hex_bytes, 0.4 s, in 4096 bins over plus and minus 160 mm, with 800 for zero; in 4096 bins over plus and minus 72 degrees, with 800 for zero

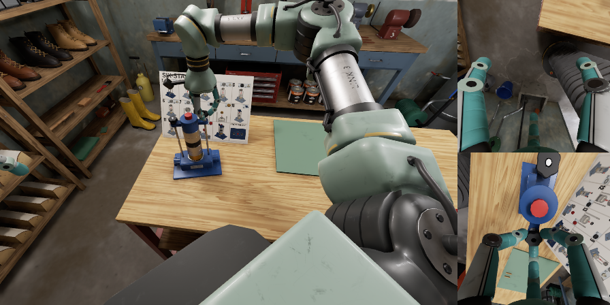R -81 372 512, 0 100 0, 22 0 98, 23, tips 0 -20 146, 18 10 146, -16 9 146. L -412 246 137, 0 100 0, 82 0 57, 142, tips 0 82 147, 71 -41 147, -71 -41 147. Base. Head -35 48. Camera 641, 0 74 67, 100 0 0

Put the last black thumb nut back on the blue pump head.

7F77FE83F800800800F19800800800800800800800800800800800800800800800000800800800800800800800800800800800800800800
